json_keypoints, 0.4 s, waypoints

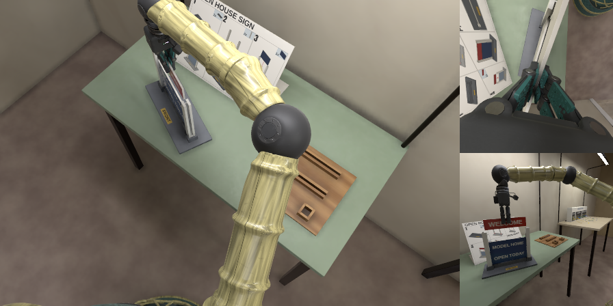R 883 -26 290, 0 0 -100, -51 86 0, 5. Camera 162 -236 1237, 41 0 -91, 5 -100 2
{"arm": {"points": [882.8, -26.7, 409.7, 889.0, -37.2, 289.7, 876.3, -15.6, 289.8]}}

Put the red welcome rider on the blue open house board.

{"arm": {"points": [882.9, -27.8, 406.5, 887.9, -36.2, 286.5, 877.6, -18.7, 286.6]}}
